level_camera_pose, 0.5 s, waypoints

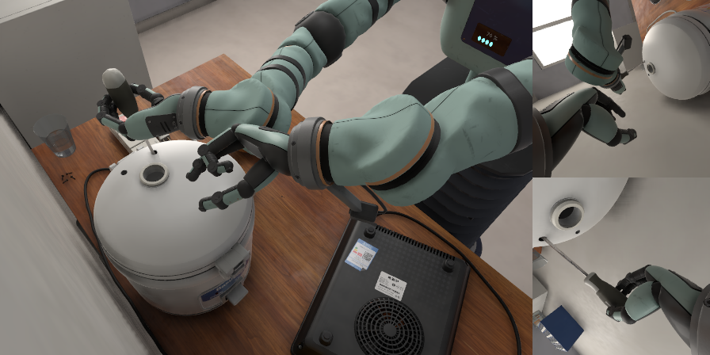R -196 389 424, -63 7 77, -76 13 -63, 23, tips 12 20 104, 20 56 105, 5 56 105. L -65 351 247, -81 47 -36, 41 0 -91, 15, tips 13 -20 104, 13 -59 105, 5 -37 62. Camera 778, 1 80 59, 100 -1 0
R451597356437507577424513437023t500500500i500500500m500500500 L484588312419547464541500409015t500500500i500500500m500500500

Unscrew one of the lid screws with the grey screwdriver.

R453598358415509553448509415008t504516496i499491497m500492497 Lm500501500
